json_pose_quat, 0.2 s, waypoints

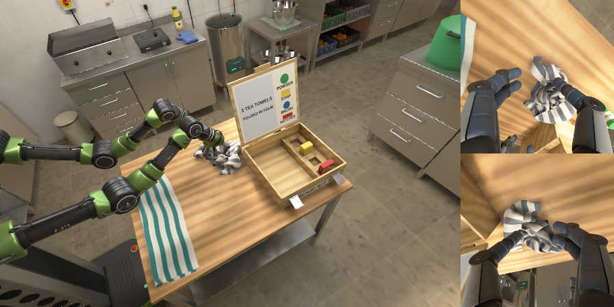R 830 -77 161, 5 13 -99, -95 32 0, 50, tips 0 -34 145, 12 33 146, -12 33 146. L 771 119 157, 0 1 -100, 91 41 0, 50, tips 0 34 145, 12 -33 147, -12 -33 146. Base. Camera 609 -722 952, 26 59 -76, 85 -52 -11
{"right": {"position": [0.830, -0.077, 0.161], "rotation": [0.056, -0.583, 0.810, 0.039], "gripper": 0.050, "thumb": [0.000, -0.034, 0.145], "index": [0.012, 0.033, 0.146], "middle": [-0.012, 0.033, 0.146]}, "left": {"position": [0.771, 0.119, 0.157], "rotation": [0.001, -0.544, -0.839, -0.003], "gripper": 0.050, "thumb": [0.000, 0.034, 0.145], "index": [0.012, -0.033, 0.147], "middle": [-0.012, -0.033, 0.146]}, "base": [0.000, 0.000, 0.000]}

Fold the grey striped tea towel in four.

{"right": {"position": [0.831, -0.078, 0.134]}, "left": {"position": [0.771, 0.119, 0.130], "thumb": [0.000, 0.035, 0.145], "middle": [-0.012, -0.033, 0.147]}}
